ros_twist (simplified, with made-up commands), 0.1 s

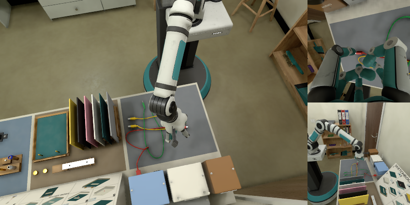R 645 -197 112, 11 29 -95, -87 -43 -24, 42, tips 0 -27 147, 26 -8 108, 21 28 147, -15 21 147, 20 6 93. Base. Camera 859 -324 927, -40 4 -91, 19 98 -4

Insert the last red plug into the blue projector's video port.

twist: {linear: {x: -0.037, y: 0.034, z: -0.075}, angular: {x: 0.15, y: 0.40, z: -0.58}}
gripper: {position: 0.042}
thumb: {thumb_x: 0.000, thumb_y: 0.000, thumb_z: 0.000}
index: {index_x: 0.000, index_y: 0.000, index_z: 0.000}
middle: {middle_x: 0.000, middle_y: 0.000, middle_z: 0.000}
ring: {ring_x: 0.000, ring_y: 0.000, ring_z: 0.000}
little: {little_x: 0.000, little_y: 0.000, little_z: 0.000}
cmd_vel: {linear: {x: 0.000, y: 0.000}, angular: {z: 0.00}}
